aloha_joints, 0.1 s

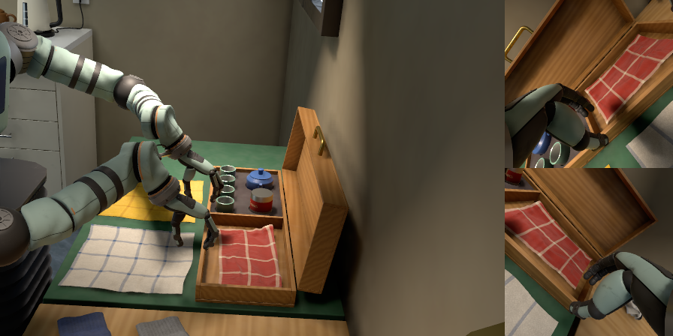R joints 53 47 -45 105 60 -94 86, 560 -169 889, 4 0 -100, 100 0 4, 40, tips 13 13 104, 18 66 105, 4 65 105. L joints 69 31 -61 95 61 -100 103, 560 36 889, 4 0 -100, -100 0 -4, 40, tips 12 -13 105, 18 -65 106, 3 -66 105. Torso joints 238. Base. Camera 630 -1145 1483, 3 92 -40, 100 0 8
[1.198, 0.547, -1.062, 1.660, 1.071, -1.744, 1.803, 0.50, 0.012, -0.013, 0.105, 0.018, -0.065, 0.106, 0.003, -0.066, 0.105, 0.919, 0.812, -0.780, 1.837, 1.053, -1.647, 1.504, 0.49, 0.013, 0.013, 0.104, 0.018, 0.066, 0.105, 0.004, 0.065, 0.105, 0.238, 0.000, 0.000, 0.000]

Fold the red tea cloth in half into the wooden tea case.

[1.203, 0.536, -1.063, 1.623, 1.050, -1.711, 1.777, 0.25, 0.012, -0.027, 0.105, 0.018, -0.053, 0.106, 0.003, -0.055, 0.105, 0.925, 0.799, -0.783, 1.804, 1.032, -1.621, 1.482, 0.28, 0.013, 0.025, 0.104, 0.018, 0.055, 0.105, 0.004, 0.054, 0.105, 0.238, 0.000, 0.000, 0.000]
